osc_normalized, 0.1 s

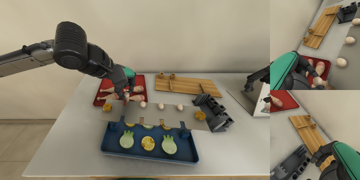R 386 -416 210, -1 0 -100, 94 33 -1, 35, tips 15 22 124, 23 72 125, 6 71 125, -10 40 66, -21 39 60. L 407 32 185, 1 0 -100, -74 67 -1, 8, tips 15 -30 124, 15 -62 125, 7 -45 63, -10 -42 56, -22 -42 51. Base. Head 0 34. Camera 160 0 443, 72 0 -69, 0 -100 0

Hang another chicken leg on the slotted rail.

[0.000, 0.000, 0.000, 0.000, 0.000, 0.000, 0.28, 0.000, 0.000, 0.000, 0.000, 0.000, 0.000, 0.000, 0.000, 0.000, 0.000, 0.000, 0.000, 0.000, 0.000, 0.000, 0.000, 0.000, 0.000, 0.000, 0.000, 0.000, 1.00, 0.000, 0.000, 0.000, 0.000, 0.000, 0.000, 0.000, 0.000, 0.000, 0.000, 0.000, 0.000, 0.000, 0.000, 0.000, 0.000, 0.000, 0.000, 0.000, 0.000]
